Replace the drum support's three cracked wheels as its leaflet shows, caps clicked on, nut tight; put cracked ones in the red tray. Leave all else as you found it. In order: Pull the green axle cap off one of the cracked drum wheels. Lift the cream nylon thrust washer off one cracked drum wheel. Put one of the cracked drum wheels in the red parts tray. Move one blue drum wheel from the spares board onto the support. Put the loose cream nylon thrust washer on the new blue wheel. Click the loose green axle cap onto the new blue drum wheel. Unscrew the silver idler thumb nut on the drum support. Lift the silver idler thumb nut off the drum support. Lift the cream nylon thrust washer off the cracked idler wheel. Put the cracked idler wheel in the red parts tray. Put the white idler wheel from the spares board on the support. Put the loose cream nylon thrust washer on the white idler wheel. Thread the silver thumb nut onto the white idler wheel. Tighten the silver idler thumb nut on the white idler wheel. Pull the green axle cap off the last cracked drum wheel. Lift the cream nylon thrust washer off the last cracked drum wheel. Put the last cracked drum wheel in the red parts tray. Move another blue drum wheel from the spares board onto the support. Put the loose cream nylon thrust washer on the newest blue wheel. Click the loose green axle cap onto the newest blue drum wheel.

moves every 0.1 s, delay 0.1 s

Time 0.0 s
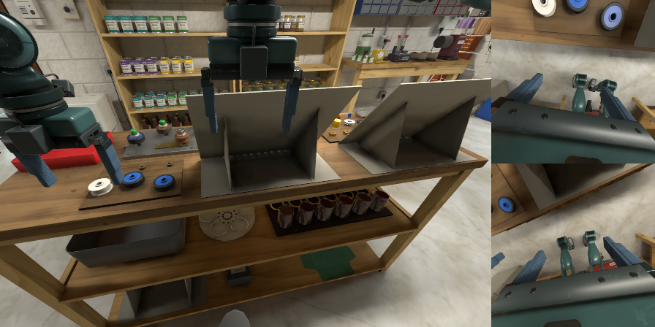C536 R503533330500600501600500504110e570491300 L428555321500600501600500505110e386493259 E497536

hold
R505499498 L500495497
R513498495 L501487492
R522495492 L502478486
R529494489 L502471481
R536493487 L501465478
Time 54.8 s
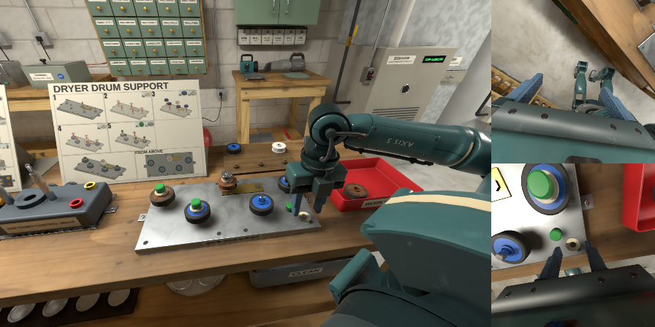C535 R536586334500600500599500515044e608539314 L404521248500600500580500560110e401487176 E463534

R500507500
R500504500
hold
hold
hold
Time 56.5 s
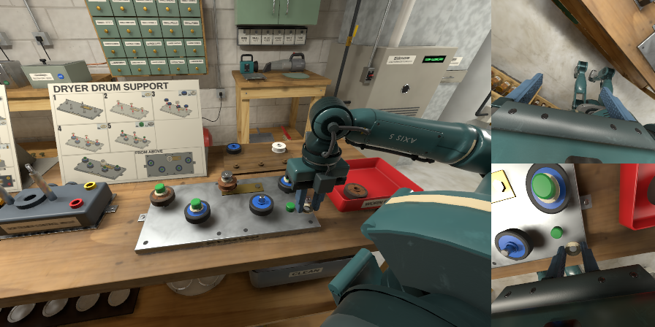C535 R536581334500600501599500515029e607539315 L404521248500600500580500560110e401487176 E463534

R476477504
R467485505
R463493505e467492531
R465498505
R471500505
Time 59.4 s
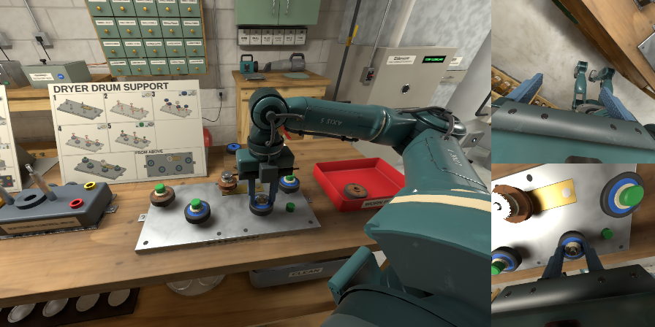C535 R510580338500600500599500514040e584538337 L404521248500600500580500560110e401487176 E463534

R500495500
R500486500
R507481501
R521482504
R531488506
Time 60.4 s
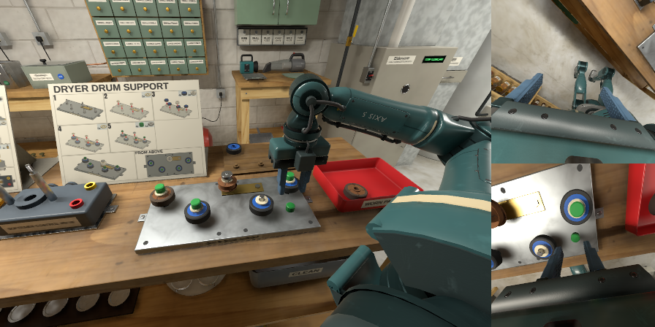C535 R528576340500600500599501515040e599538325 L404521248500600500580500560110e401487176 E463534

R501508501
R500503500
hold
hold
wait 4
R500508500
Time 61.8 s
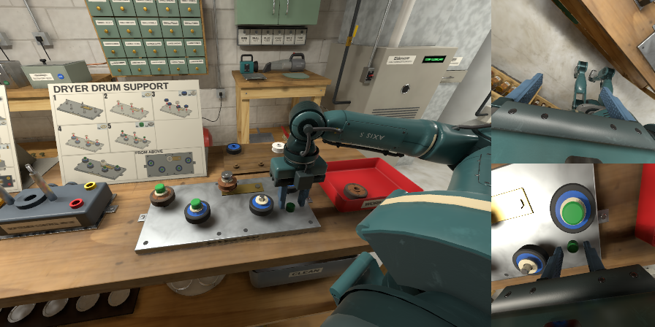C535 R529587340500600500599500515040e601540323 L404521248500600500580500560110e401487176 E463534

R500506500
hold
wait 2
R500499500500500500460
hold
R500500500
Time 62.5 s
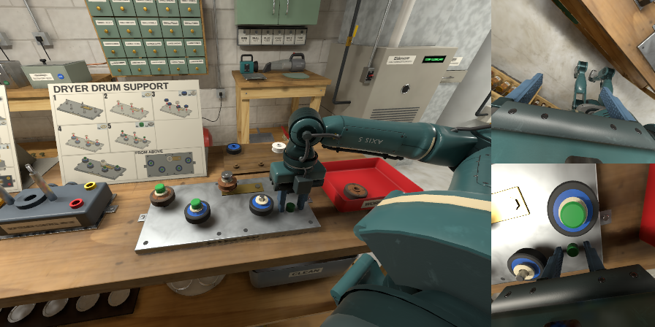C535 R529589340500600500599500515039e601540322 L404521248500600500580500560110e401487176 E463534

hold
hold
hold
R500495500
R500486500
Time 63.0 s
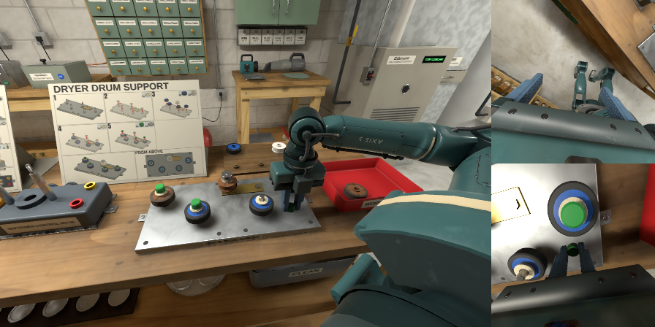C535 R529589340500600500599500515021e601540322 L404521248500600500580500560110e401487176 E463534

R500477500
R499470500
R494467500
R486469498
R477477496e477492521
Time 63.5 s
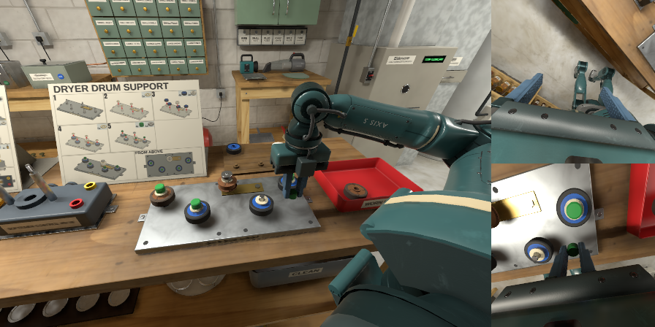C535 R528576340500600500599500515021e599539325 L404521248500600500580500560110e401487176 E463534

R470488495e472492523
R470496496e472495521
R474501496e477497516
R481503497
R488505498
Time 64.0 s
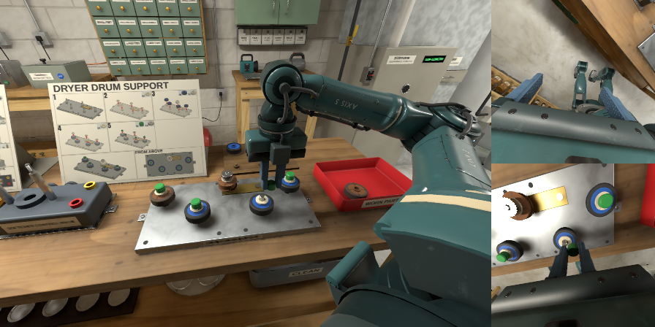C535 R514570338500600500599500515021e586535336 L404521248500600500580500560110e401487176 E463534

R494505499
hold
R500501500
hold
hold
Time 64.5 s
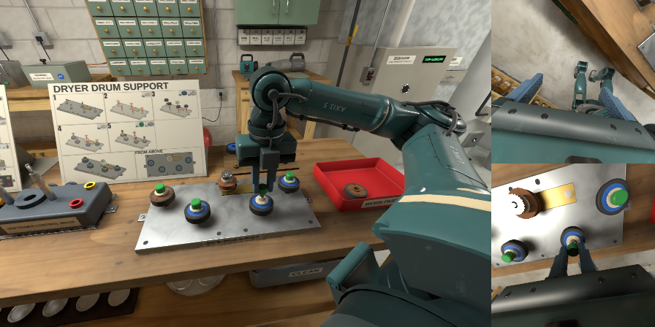C535 R510571338500600500599500515021e583535338 L404521248500600500580500560110e401487176 E463534

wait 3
R500506500
R500512501
R500514501
R500512500
R500509500
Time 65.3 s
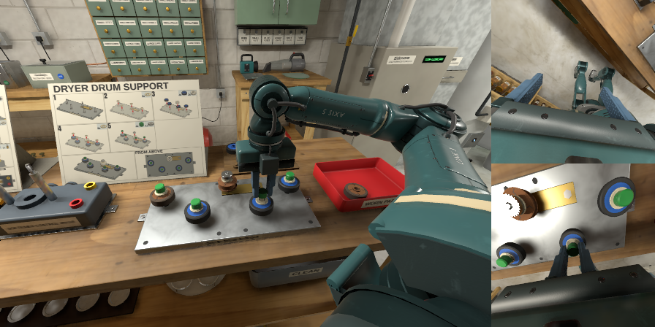C535 R510575338500600500599500515021e583537337 L404521248500600500580500560110e401487176 E463534

R500507500
R500507500
R500509500
hold
hold
hold
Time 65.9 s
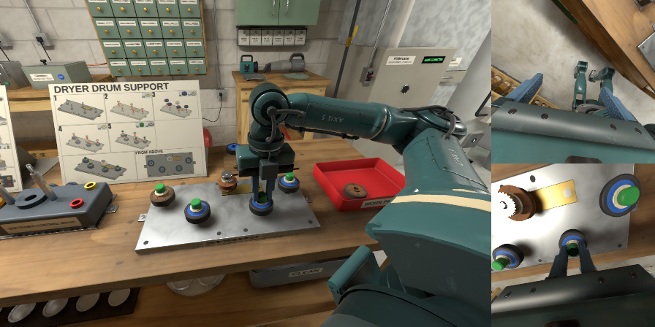C535 R510578338500600500599500515021e584537338 L404522248500600500580500560110e401487177 E463534

R500504501
R500501501
R500499501
R500498501
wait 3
R500500500
hold
hold
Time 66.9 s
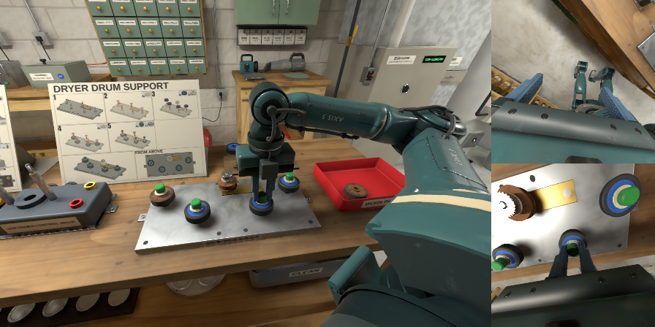C535 R510577338500600500599500515021e584537337 L405521248500600500580500560110e401487176 E463534

hold
R500500500500500500523
hold
hold
hold
hold
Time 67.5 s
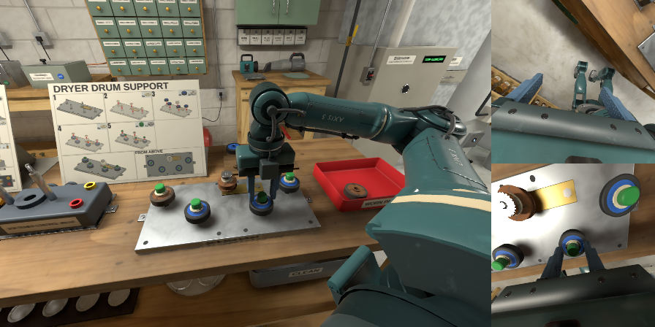C535 R510577338500600500599500515044e584537337 L404521248500600500580500560110e401487176 E463534

hold
R500496500
R500486501
R498480503500503499500
R492482508500512499500
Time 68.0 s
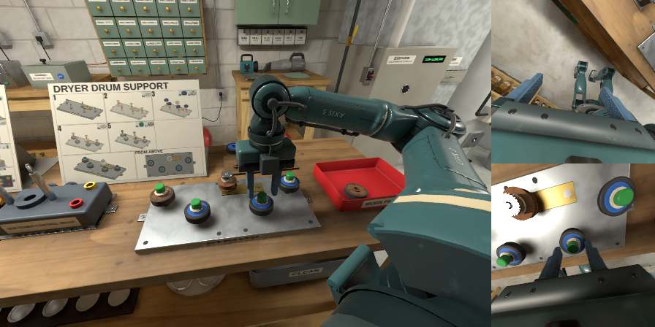C535 R510573338500600500599500514044e583537337 L404521248500600500580500560110e401487176 E463534

R488488510500522500500
R488494511501531500500
R488497510501536500500
R487499511500539500500
R487500512500540500500e488496505
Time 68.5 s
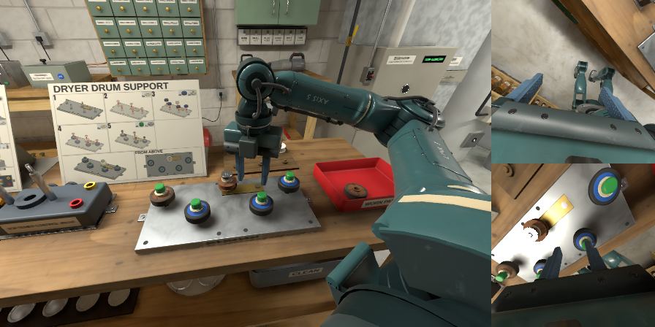C535 R504568343500600500593500463044e576535341 L404521248500600500580500560110e401487176 E463534

R486500513500539500500e486495505
R485500514501539500500e486495505
R485500514501539500500
R485500513500539500500
R485501513500539500500
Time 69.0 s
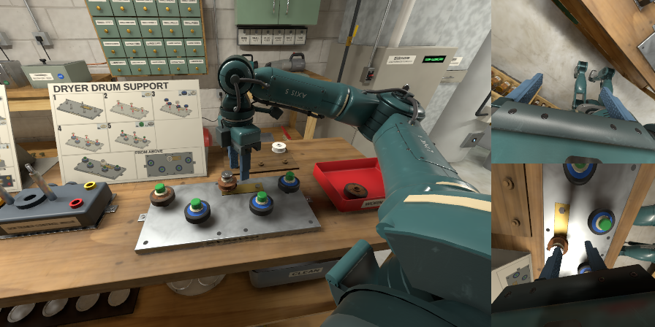C535 R496568351500600500542500409044e569532344 L405521248500600500580500560110e401487176 E463534

R485501513501539500500
R487501511501539500500
R490503509500533500500
R493505507500518500500
R495505504500506500500
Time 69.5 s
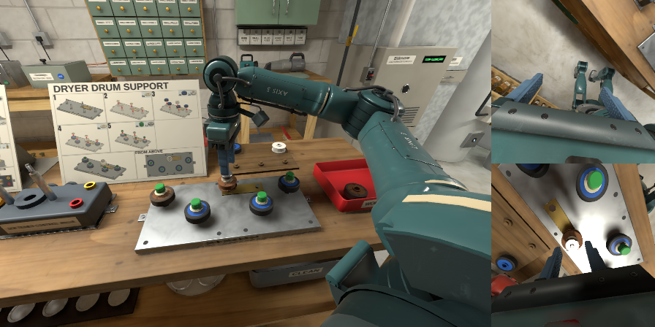C535 R489569357500600500477500403044e561532346 L405521248500600500580500560110e401487176 E463534

R498503502
hold
hold
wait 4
R500505500
R501509500
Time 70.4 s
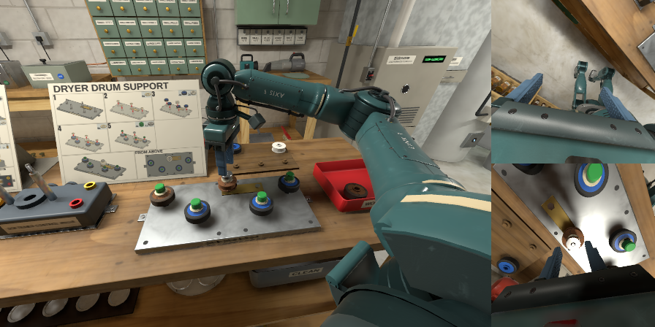C535 R488571358500600500475500403044e560532346 L404521248500600500580500560110e401487176 E463534

R501512500
R500512499
R500510499
R500506500
R500503500
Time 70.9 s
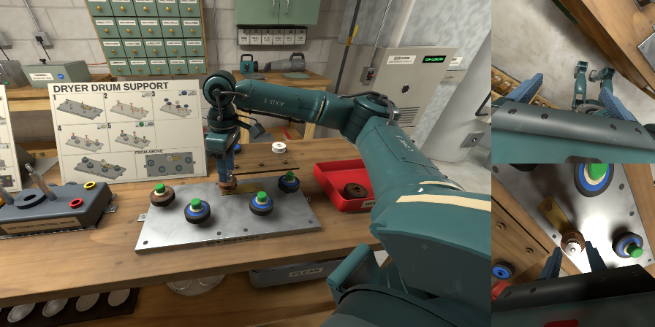C535 R489576357500600500475500403044e561535346 L404521248500600500580500560110e401487176 E463534

hold
hold
hold
R500500500500500500460
R500500500500500500460
R500500500500500500460
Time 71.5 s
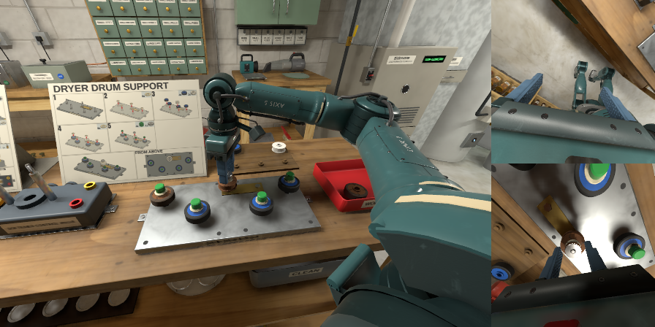C535 R489577357500600500475500403039e561535346 L404521248500600500580500560110e401487176 E463534

R500500500500500500466
hold
hold
R500500500500489500500e502496499
R500500501500470500500
R500500501500456500500
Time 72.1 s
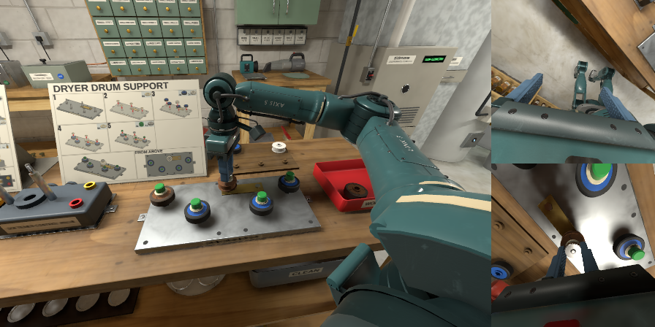C535 R489576357500600500481500402028e561534346 L404521248500600500580500560110e401487176 E463534

R500500501500451500500
R500500500500451501500
R500500500500452501500
R500500500500452500500
R500500500500452500500e500498500
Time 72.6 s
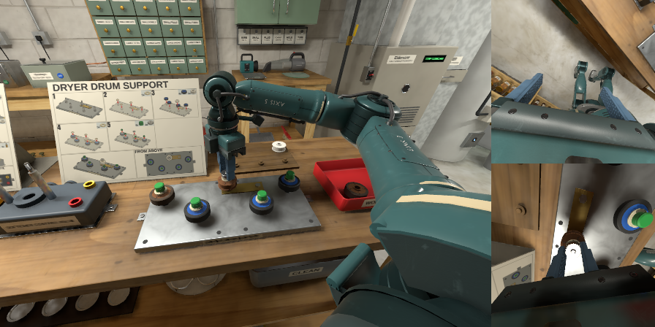C535 R489576358500600500563500422027e561534346 L405520248500600500580500560110e401487177 E463534

R500500500500452500500
R500500500500451500500
R500500500499452500500
R500500500499452500500
R501500500500452500500
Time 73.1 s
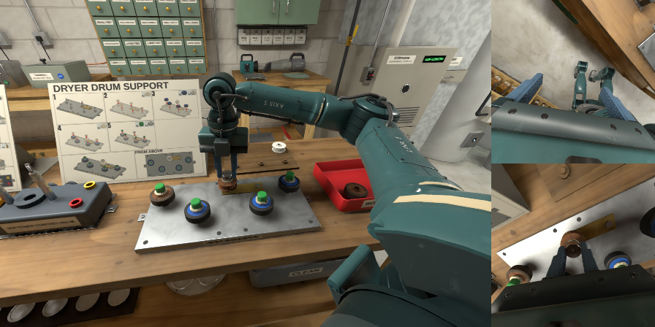C535 R489577358500600501600500503027e561535346 L404521248500600500580500560110e401487176 E463534

R501500500500452500500
R501500500499452500500e500499500
R501500500499452500500
R501500500500462500500
R501500500500482500500
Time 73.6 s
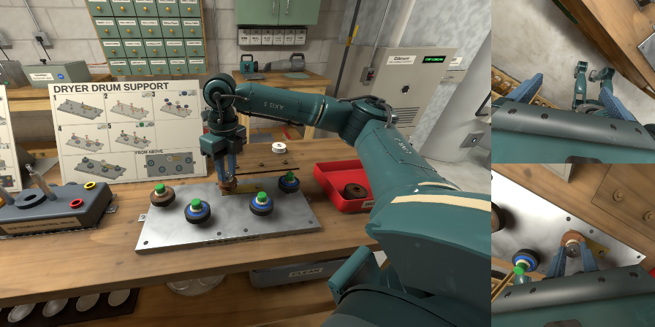C535 R489577358500600501558499581027e561536347 L405522248500600500580500560110e401487176 E463534

hold
hold
R501500500500500500510
hold
hold
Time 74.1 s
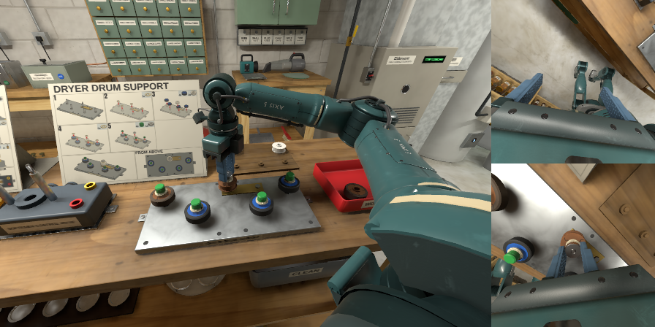C535 R489577358500600501544499590029e561537347 L404522248500600500580500560110e401487176 E463534

hold
R500500500499504500500
R500500500500522500500
R500500500500542500500
R500500500500550500500e500498500
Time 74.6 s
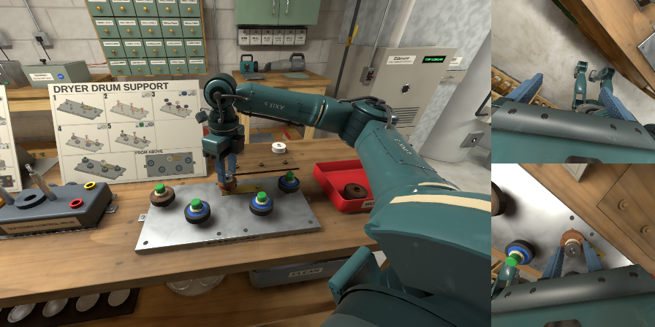C535 R489577358500600500557500582037e561537346 L404521248500600500580500560110e401487176 E463534

R500500501500552500500
R500500500500552499500
R500501500500552499500e499497500
R500500500500552500500
R501499500500552500500
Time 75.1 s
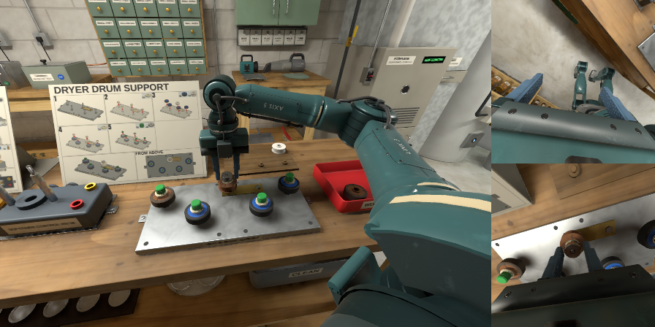C535 R489578358501600500600499500037e561536347 L404522248500600500580500560110e401488176 E463534

R500500500500552500500
R500501500500551500500
R500500500500552500500e502496499
R500500500500552499500
R500499500500552499500
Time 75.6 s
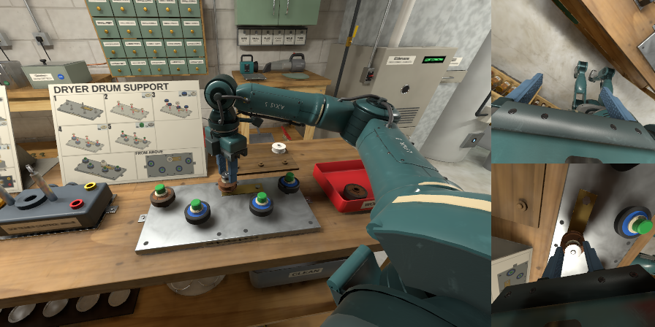C535 R489577358500600500554500416037e562535346 L404522248500600500580500560110e401487176 E463534

R500499500500551500500
R500500500500552500500
R500500500500552499500
R499500500500552499500
R499500500501552500500e502495499
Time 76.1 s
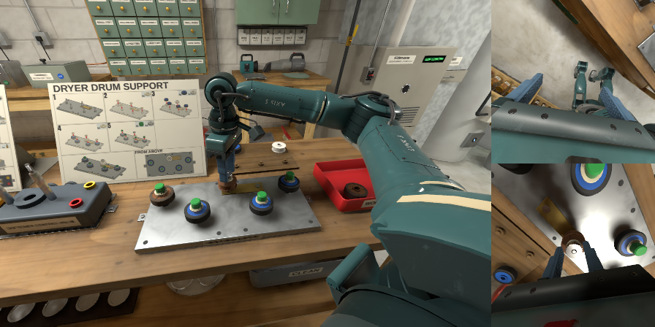C535 R489577358500600499460499408037e561534346 L405521248500600500580500560110e401487176 E463534

R500500500501552500500
R501500500500552499500
R500500500499551499500
R499500500500552500500
R500500500500552500500
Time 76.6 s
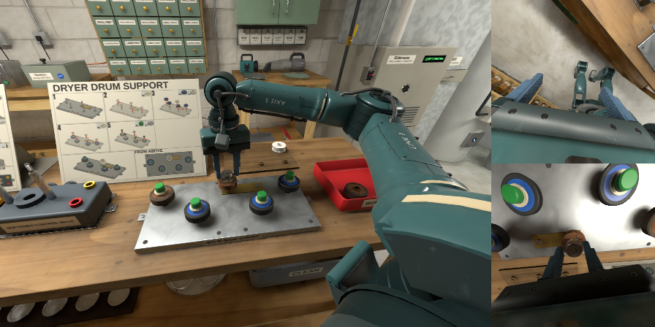C535 R489576358500600499401500483037e562533346 L404521248500600500580500560110e401487176 E463534

R500500500500552500500
R500500500500552499500e499496500
R500500500500552499500
R500500500500552500500
R501501500500548500500
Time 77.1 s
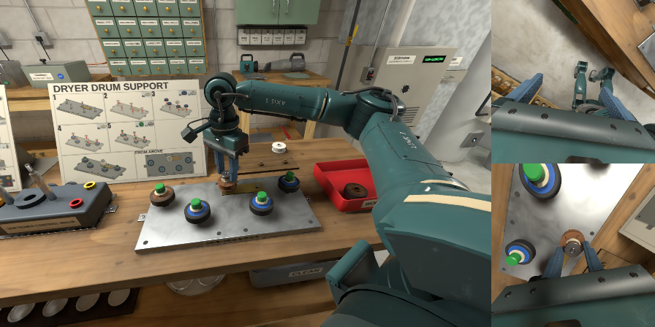C535 R489577358500600500432500573037e562532346 L405521248500600500580500560110e401487176 E463534

R500500500500529499500
R500500500500510499500
hold
hold
R500500500500500500463
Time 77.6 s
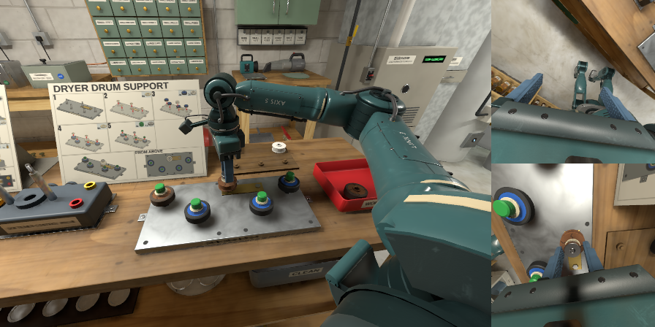C535 R489577358500600500472500596037e562532346 L404521248500600500580500560110e401487176 E463534

hold
hold
hold
R500500500500496501500
R500500500500478501500
